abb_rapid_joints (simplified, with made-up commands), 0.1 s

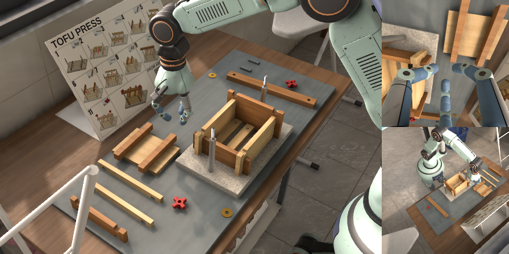R joints -12 22 89 -1 63 32, 482 110 125, -7 1 -100, 94 -33 -7, 30, tips 0 -23 147, 20 11 146, -20 11 147. Torso joints 181. Base. Camera -28 767 848, 43 -60 -68, -81 -59 1
MoveAbsJ [-12.0,21.8,88.9,-0.8,62.6,31.7], v10, fine, tool0;
g_MoveTo 30.2;
Set_thumb [0.0,-23.3,146.7];
Set_index [19.9,11.3,146.3];
Set_middle [-20.0,11.4,146.5];
Set_torso [181.1];
Set_base [0.0,0.0,0.0];

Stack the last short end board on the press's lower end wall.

MoveAbsJ [-16.6,26.2,82.7,-2.2,64.7,18.9], v300, fine, tool0;
g_MoveTo 30.4;
Set_thumb [0.0,-22.6,146.9];
Set_index [19.8,11.3,146.3];
Set_middle [-19.5,11.1,146.8];
Set_base [-0.1,0.0,0.0];
